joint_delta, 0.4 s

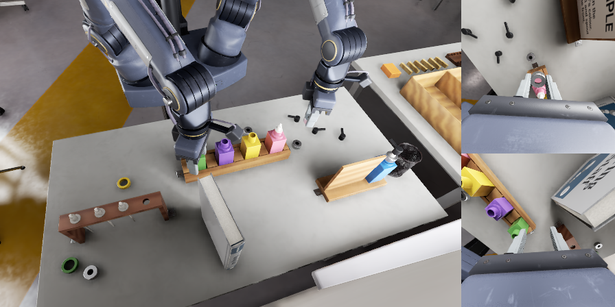R joints -25 39 -16 87 -11 59 -32, 513 -122 185, 0 1 -100, 76 -65 0, 50. L joints -22 36 -29 91 -5 56 57, 505 226 175, 0 1 -100, 83 -56 0, 30. Torso joints 540. Base. Camera 826 -215 693, -48 28 -83, 44 90 5

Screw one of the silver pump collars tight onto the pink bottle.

R598482441476529499482500 L409494483543510496646492 B500500500
